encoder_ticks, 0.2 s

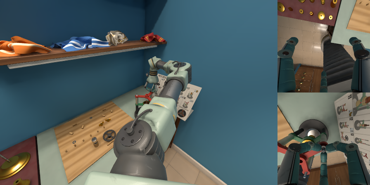R joints 69 123 -85 63 -105 101 -94, -5 -797 208, 0 0 -100, -100 -4 0, 14, tips 0 -15 133, 13 7 132, -13 8 132. L joints 111 9 -89 90 -108 116 -46, 451 -29 325, 0 0 -100, 0 -100 0, 142, tips 0 82 147, 71 -41 147, -71 -41 147. Torso joints 379. Base. Head -84 32. Camera 33 -93 635, 9 -84 -53, -99 -10 0
2831,3447,1082,2767,851,3197,983,14,0,-15,133,13,7,132,-13,8,132,3306,2151,1038,3071,818,3363,1519,142,0,82,147,71,-41,147,-71,-41,147,379,0,0,2048,1092,2413

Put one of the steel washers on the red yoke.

2837,3446,1074,2768,852,3190,986,11,0,-16,133,14,7,132,-14,8,132,3306,2150,1038,3071,818,3363,1519,142,0,82,147,71,-41,147,-71,-41,147,379,0,0,2048,1093,2413
